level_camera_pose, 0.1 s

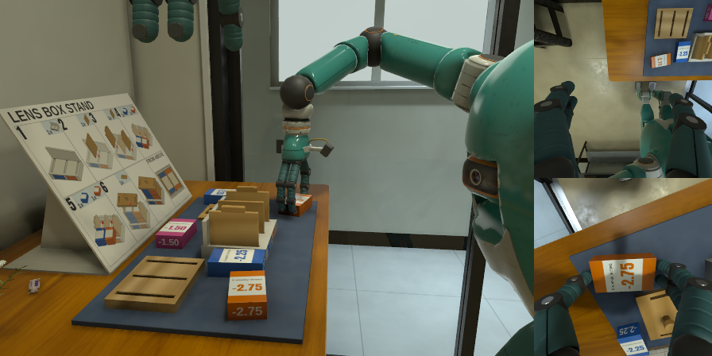R 63 284 899, 0 100 -1, -42 -1 -91, 88, tips 0 -51 145, 12 54 147, -12 55 147. L -47 -31 341, 0 100 0, 21 0 98, 126, tips 0 75 145, 12 -74 147, -12 -74 147. Base. Camera 1070, 0 25 97, 100 1 0
R516571475500600499458499409088t500500500i500500500m500500500 L488492335500600500521500598126t500500500i500500500m500500500 B500500500

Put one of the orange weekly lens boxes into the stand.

R516573475500600499458499409085i500495500m500497500
